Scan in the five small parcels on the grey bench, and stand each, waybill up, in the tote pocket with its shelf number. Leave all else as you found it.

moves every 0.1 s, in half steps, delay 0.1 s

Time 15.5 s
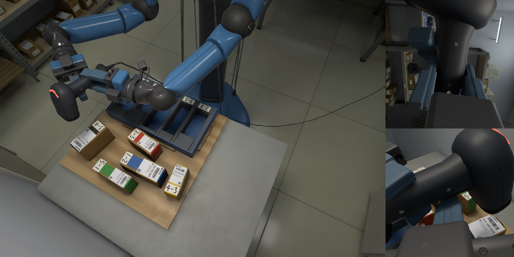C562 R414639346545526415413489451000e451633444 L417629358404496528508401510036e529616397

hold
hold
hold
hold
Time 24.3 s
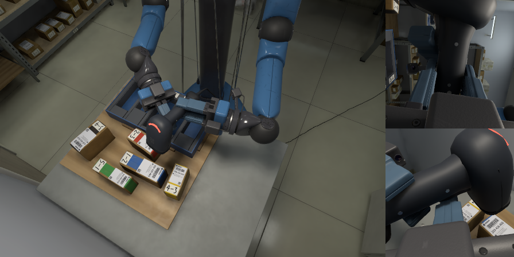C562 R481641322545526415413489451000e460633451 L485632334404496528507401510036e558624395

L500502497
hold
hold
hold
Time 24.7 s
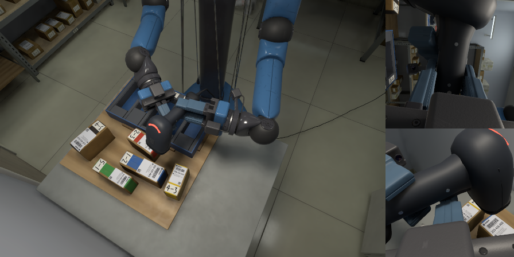C562 R481642321545526415414489451000e460633451 L485633333404496528508401510036e558623394

hold
hold
R500498500
hold
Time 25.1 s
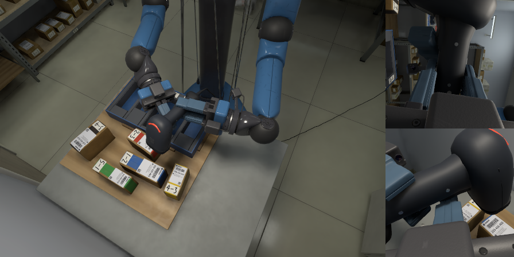C562 R481642322545526415414489451000e460633451 L485632334404496528508401510036e558623394

hold
hold
hold
hold
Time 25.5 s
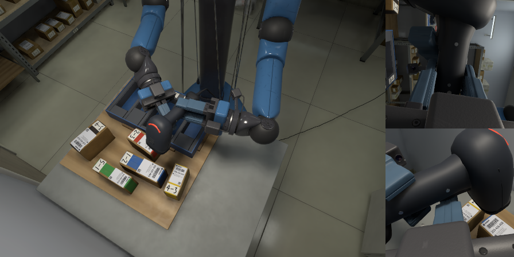C562 R481642322545526415414489451000e460633451 L485632333404496528508401510036e558623394

hold
hold
hold
hold
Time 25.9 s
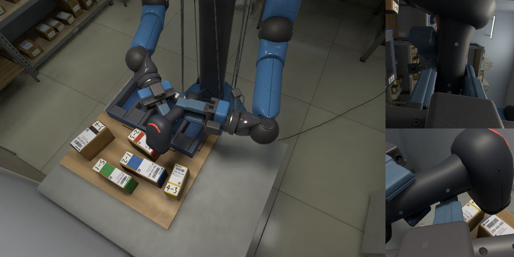C562 R481642322545526415414489451000e460633451 L485632333404496528508401510036e558623394

hold
R518510499 L520502504
R538522500 L544502506
R561520504 L565502512
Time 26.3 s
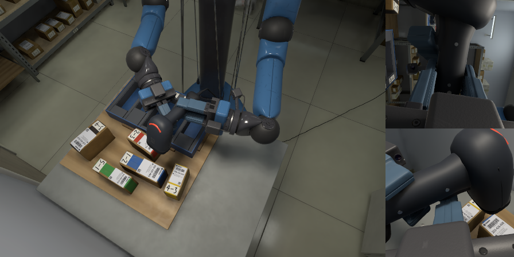C562 R484643321545526415413489451000e460633452 L488633334404496528507401510036e560624396

R575512511 L575500511
R566500513 L565500509
R548494511 L545500508
R525486510 L521500505
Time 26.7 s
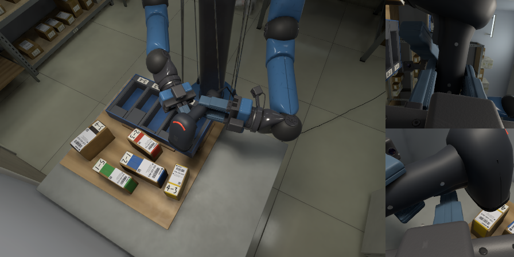C562 R499645323545526414413489451000e459633452 L503634336404496528507401510036e564626399

R510482508 L504498502
R501488504
hold
hold
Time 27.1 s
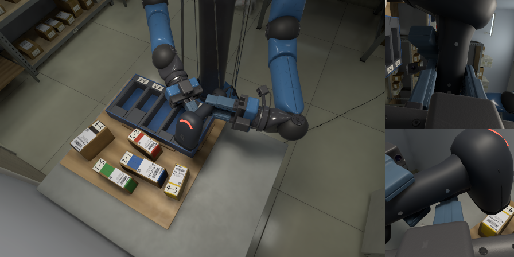C562 R500643324545526415413489451000e459633453 L504633336404496528507401510036e564626399

hold
hold
hold
hold
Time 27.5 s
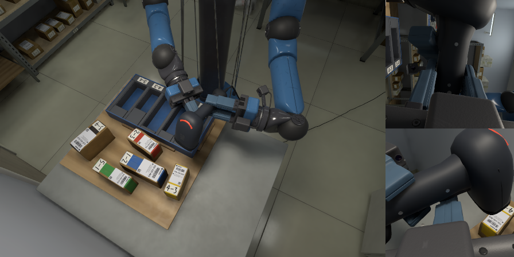C562 R500643324545526415413489451000e459633453 L504633336404496528508401510036e564626399

hold
hold
hold
hold
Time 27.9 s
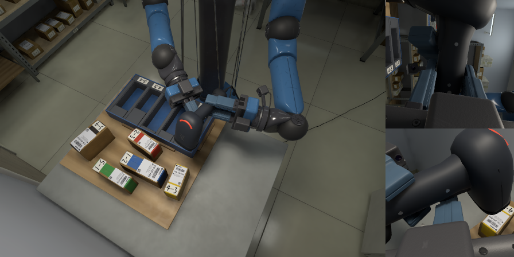C562 R500643324545526415413489451000e459633453 L504633336404496528508401510036e564626399

hold
hold
hold
hold
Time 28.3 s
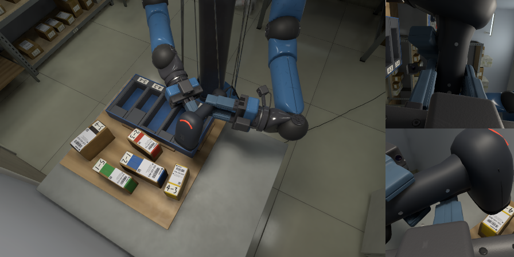C562 R500643324545526415413489451000e459633453 L504633336404496528508401510036e564626399

hold
hold
hold
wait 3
R486500521
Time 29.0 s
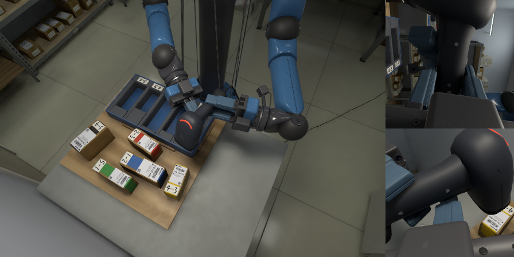C562 R500643324545526415413489451000e459633453 L504633336404496528508401510036e564626399

R471504540500500500500
R456520535510504499500
R451538515521508497540 L503500500
R463548483536514495540 L516514494497498500500
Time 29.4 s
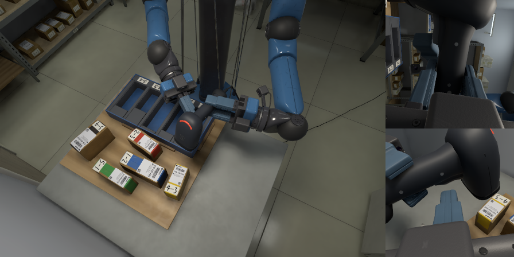C562 R493646330543531415412492452000e459633459 L504634336404496528507401510036e564626399

R478550458548522494540 L529534487492496497500
R483548448551530497540 L536548480478492490500
R485544451550536498540 L539554478461486481500
R487538455545542499540 L540552482449488476500
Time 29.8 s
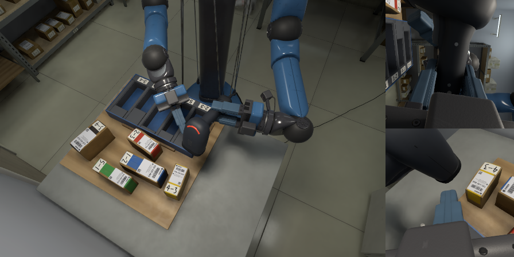C562 R488656322530557424405510470000e461633443 L510642333403505523501403523036e567626399

R485532460540544502540 L538548485445494475500
R486528464535548506540 L536548486445500472500
R487528465532550509540 L536550486443504470500
R489526467528546510500 L538552482445508469500
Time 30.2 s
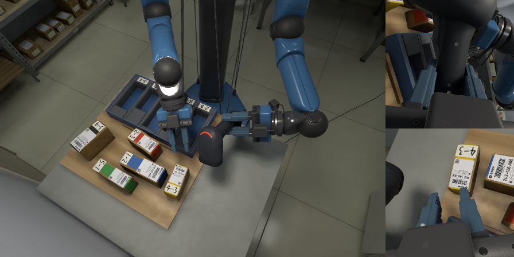C562 R484665312500580440401510513049e466629424 L520655329407536511480427565036e569627402

R490524468524540511500 L540552482446510468500
R492520470517528509500 L540552485448516466500
R496516471508514506500 L539552486451522466500
R497510484 L537554488455528465500
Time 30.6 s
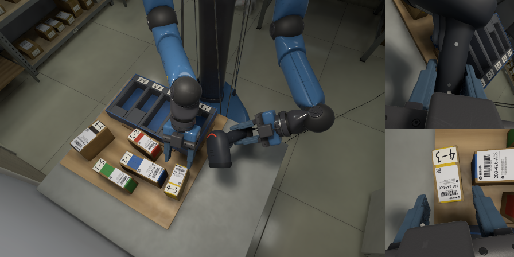C562 R483669305483586453406501534060e471623409 L528666326418558503475459588036e569628404

L537556488458532463500
L537556488464536463500
L537558490469540463500
L534560493478544466500
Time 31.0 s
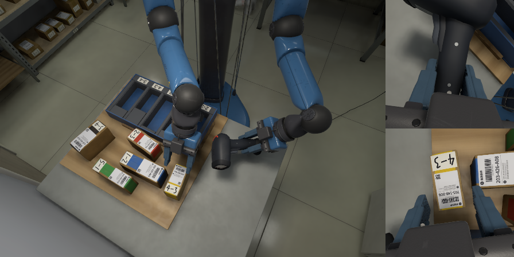C562 R482670304482586453406500535060e471622408 L537681323441581502497495600036e568627401

L530560494487542471500
L523554495494526481500
L513546496498510491500
L506534500
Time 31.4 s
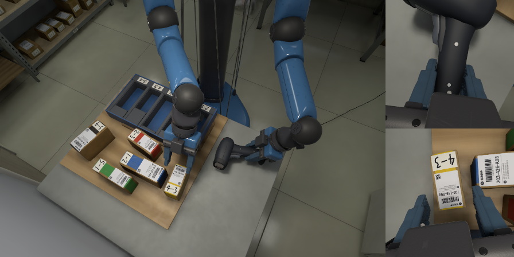C562 R482670304482587453406500535060e471622408 L542692322455589508518500598036e567624395

R501498501 L501520501
L501508501
hold
hold
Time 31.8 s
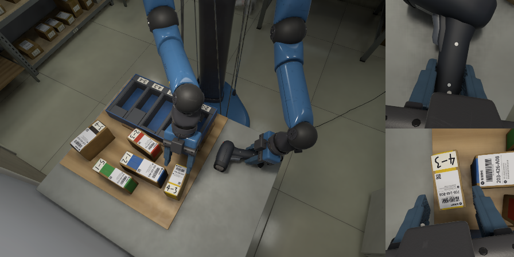C562 R482670304482586453406500535060e471622408 L543696322455589508518500598036e567624394

hold
L500500500500502500500
hold
L500498500500500500500
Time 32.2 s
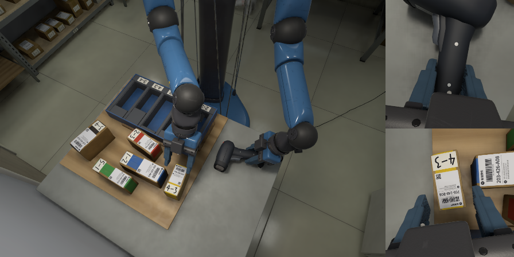C562 R482670304482586453406500535060e471622408 L543696321455589508519500598036e567624394

hold
hold
L499500501500500500522
hold
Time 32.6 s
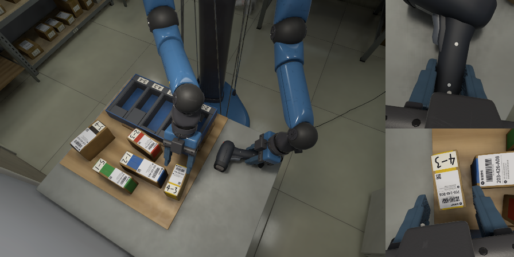C562 R482670304482586453406500535060e471622408 L543696322456589508518500598036e567624394

hold
hold
hold
hold
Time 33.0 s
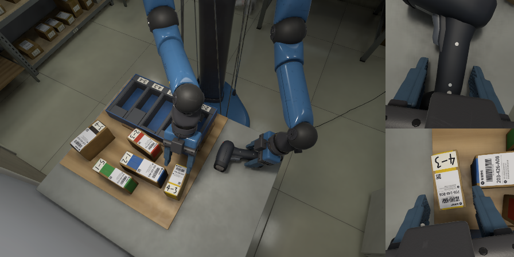C562 R482670304482586453406500535060e471622408 L542696322455589508518500598058e567624394

L504486499
L509462498
L515432489499500501500
L520406477496498504500
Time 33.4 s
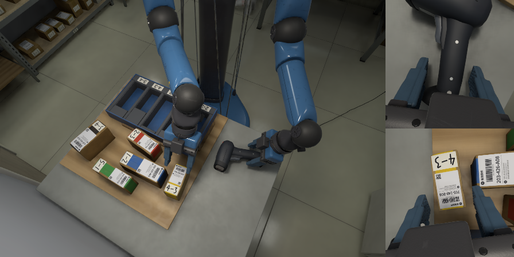C562 R482670304482586453406500535060e471622408 L544688320455589508518501598058e568624395

L522394464497500506512
L518396454504502507500
L515412454505502506500
L510436464506500503500
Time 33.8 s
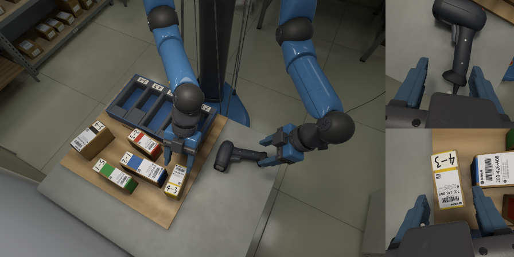C562 R482670304482586453406500535060e471622408 L549665310451587508518501598070e570619386

L505462479
L503482492
hold
hold
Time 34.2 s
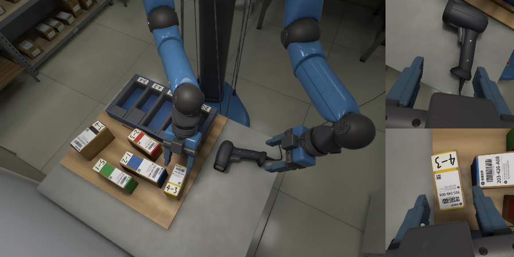C562 R482670304482586453406500535060e471622408 L549661308451587509518500598070e571617382

hold
hold
hold
hold
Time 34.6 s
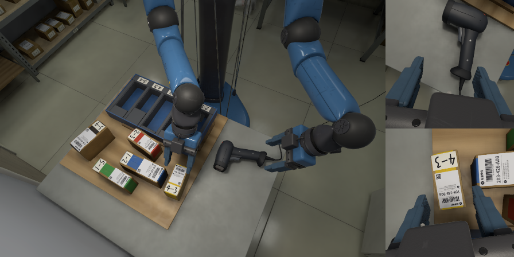C562 R482670304482586453406500535060e471622408 L549661308451587509518500598070e571617382

hold
hold
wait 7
R498514491500502500500
R494532481
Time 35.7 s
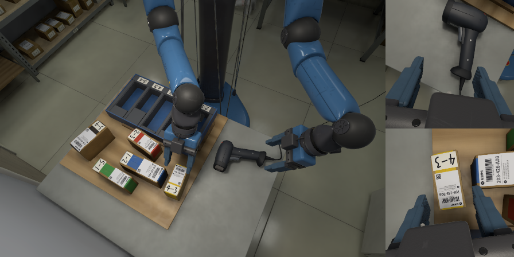C562 R482671304482586453406500535060e471622408 L549661309451587509518500598070e571617382

R491540476
R493542477500500500460
R494534481500500500460
R495524488500500500460
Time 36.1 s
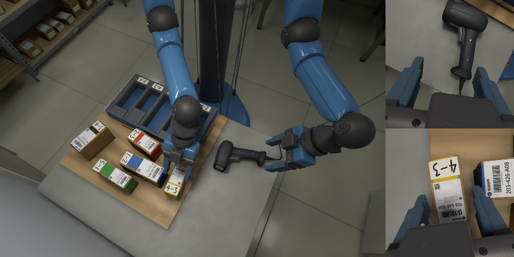C562 R481680298482587454407500536058e472619402 L549661308451587509518500598070e571617382

R497512494500498500460
R499506501500498500490
R499506501500500500490
R499506501501500499490
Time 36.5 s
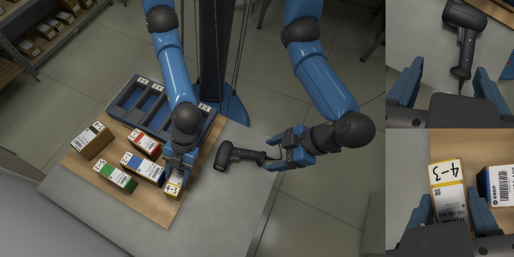C562 R480681297482586453407500536048e472618401 L549661309451587509518500598070e571617382

hold
hold
hold
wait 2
R499482501500500500500
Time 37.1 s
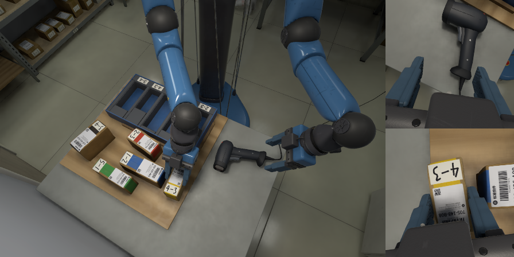C562 R480681297482587453406500535048e472618401 L549661309451587509518500598070e571617382

R499452501
R499416499
R499394501500502500500
R497382511500504500500
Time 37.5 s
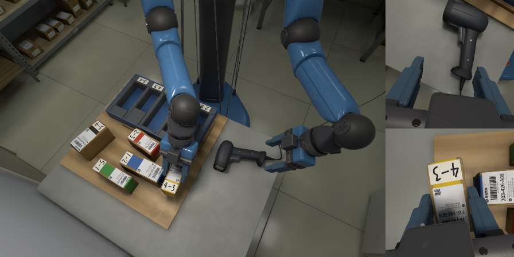C562 R480662297482587453407500536048e471619402 L549661308451587509518500598070e571617382

R490386528500506500500
R474430564501506501500
R460476599501506501500
R455502617
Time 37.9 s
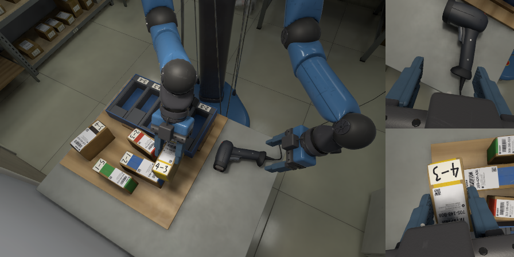C562 R474649313480587454408500540048e469624411 L549661308451587509518500598070e571617382

R453510621499504501500
R453514621499506501500
R455516620501506501500
R453518618501506501500
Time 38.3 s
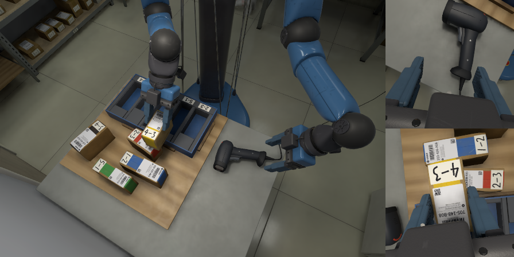C562 R465652337479586454409500542048e463632436 L549661309451587509518500598070e571617382

R453516618500506500500
R455516620500506500500
R455516620501506501500
R459522610501506501500
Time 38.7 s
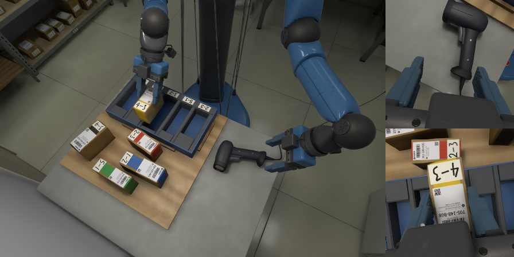C562 R455656363477586455411500546048e458632463 L549661308451587509518500598070e571617382

R464530595
R476538563
R489538529
R497524508
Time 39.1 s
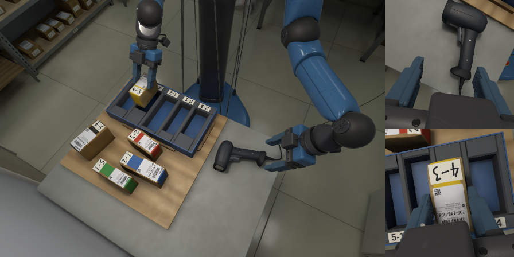C562 R449663377476586456412500547048e457628481 L549661309451587509518500598070e571617382

hold
hold
hold
hold
